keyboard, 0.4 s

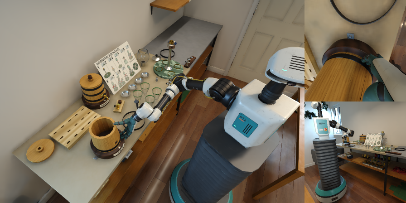R -197 911 602, -93 8 -36, 8 100 0, 96, tips 5 -15 120, 20 130 107, 3 134 108, -12 127 108, -30 122 87. Base. Camera 1857, 2 74 68, 100 -3 0

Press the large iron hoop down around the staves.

> r1 thumb -1 3 1 middle 0 2 -1
